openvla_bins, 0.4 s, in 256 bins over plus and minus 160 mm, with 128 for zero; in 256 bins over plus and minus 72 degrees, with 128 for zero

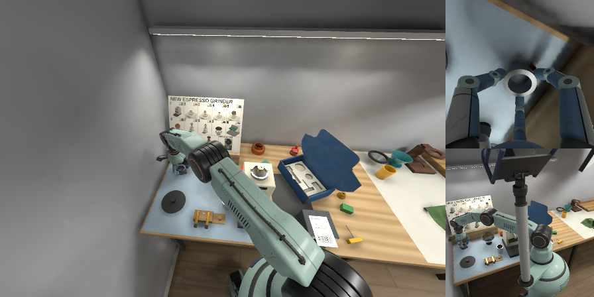R -253 117 890, 0 69 73, 22 -71 67, 56, tips 0 -36 147, 31 18 147, -32 18 147. Base. Camera 1557, 0 -69 -72

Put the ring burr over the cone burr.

128 127 126 128 128 128 67 128 141 124 117 121 123 142 119 123 128 128 128
